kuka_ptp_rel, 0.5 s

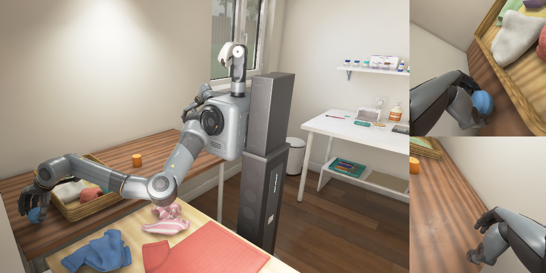R joints 35 76 -33 133 65 -69 38, 514 -183 887, -6 -3 -100, 90 42 -7, 50, tips 17 14 124, 27 80 125, 6 80 125, -16 80 121. L joints -21 53 36 92 53 -61 -23, 375 740 789, -3 30 -95, -99 -13 -1, 48, tips 17 -13 123, 26 -79 125, 6 -76 124, -15 -71 121. Torso joints 530. Base. Camera -560 910 1378, 61 -70 -36, -75 -66 2

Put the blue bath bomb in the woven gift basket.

R: PTP_REL {A1 0.05, A2 -0.03, A3 -0.03, A4 0.00, A5 -0.02, A6 -0.05, A7 0.03}
R: GRIP(50.1)
L: PTP_REL {A1 0.24, A2 3.70, A3 3.33, A4 3.57, A5 1.64, A6 -6.15, A7 3.32}
L: GRIP(33.7)
